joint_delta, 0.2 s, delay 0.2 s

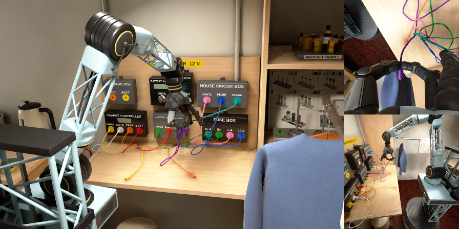R joints 82 22 70 113 -32 63 23, 540 -253 245, -4 -13 -99, 94 -34 1, 0, tips 0 -13 158, 30 103 172, 0 7 161, -30 103 172. Torso joints 461. Base. Camera -755 -720 836, 87 34 -35, 35 -94 -5

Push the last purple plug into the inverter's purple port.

R519547578476452526260500t500517489i500497501m500473480r500498501 B500500500
